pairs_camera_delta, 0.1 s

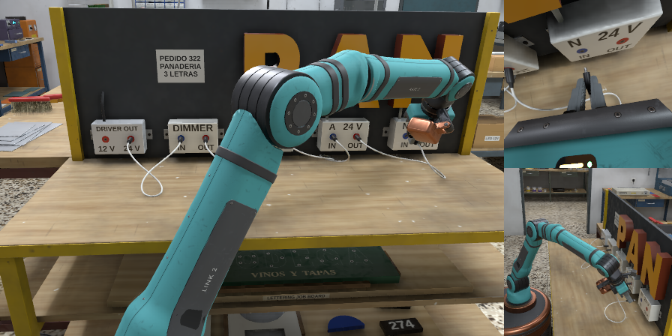R 461 -81 1184, -5 58 81, 100 -2 8, 11. Camera 440, 1 -93 -37

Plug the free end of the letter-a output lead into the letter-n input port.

position x=+0 y=+0 z=+5 rotation rx=+0.1 ry=+0.0 rz=-0.1 grip=-11
